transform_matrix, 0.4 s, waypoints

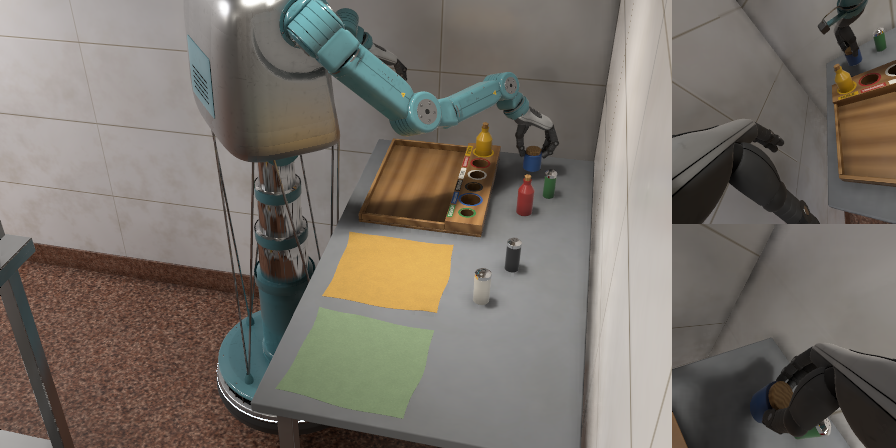R 611 -271 77, 0 0 -100, 93 -38 0, 37, tips 15 19 124, 22 72 126, 4 71 125. L 360 81 167, 1 0 -100, -100 0 -1, 96, tips 15 12 123, 21 -106 124, 4 -106 125. Base. Camera -594 -1765 1147, 33 76 -57, 91 -42 -3
right matrix: 0.380 0.925 0.003 0.611 0.925 -0.380 0.003 -0.271 0.003 0.002 -1.000 0.077; gripper: 0.037; thumb: 0.015 0.019 0.124; index: 0.022 0.072 0.126; middle: 0.004 0.071 0.125
left matrix: 0.000 -1.000 0.011 0.360 -1.000 0.000 0.001 0.081 -0.001 -0.011 -1.000 0.167; gripper: 0.096; thumb: 0.015 0.012 0.123; index: 0.021 -0.106 0.124; middle: 0.004 -0.106 0.125
base: 0.000 0.000 0.000

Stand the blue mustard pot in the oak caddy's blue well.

right matrix: 0.452 0.892 0.002 0.526 0.892 -0.452 -0.004 -0.296 -0.002 0.003 -1.000 0.100; gripper: 0.022; thumb: 0.017 0.046 0.117; index: 0.021 0.054 0.121; middle: 0.004 0.061 0.122
left matrix: 0.000 -1.000 0.012 0.360 -1.000 0.000 0.002 0.080 -0.002 -0.012 -1.000 0.167
